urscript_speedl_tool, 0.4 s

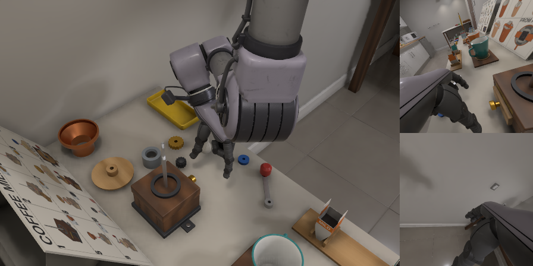R 650 285 955, 0 100 0, -13 0 99, 96, tips 15 -12 123, 26 105 124, 5 106 125, -16 106 122, -40 102 103. L 36 636 550, -15 97 -22, -84 -1 54, 52, tips 15 -2 126, 25 -94 126, 5 -43 74, -11 -40 66, -27 -38 59. Base. Camera 1455, 1 70 71, 100 -2 0

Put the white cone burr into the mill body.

speedl(in_tool([0.000, 0.000, 0.000, 0.00, 0.00, 0.00]), a=5) # right
rq_move(0) # right
set_thumb([0.000, 0.000, 0.000]) # right
set_index([0.000, 0.000, 0.000]) # right
set_middle([0.000, 0.000, 0.000]) # right
set_ring([0.000, 0.000, 0.000]) # right
set_little([0.000, 0.000, 0.000]) # right
speedl(in_tool([-0.129, 0.100, -0.043, 0.13, 0.29, -0.87]), a=5) # left
rq_move(148) # left
set_thumb([0.001, -0.012, -0.001]) # left
set_index([-0.003, 0.024, 0.000]) # left
set_middle([0.000, 0.000, 0.000]) # left
set_ring([0.000, 0.000, 0.000]) # left
set_little([0.000, 0.000, 0.000]) # left
set_base([0.000, 0.000, 0.000])
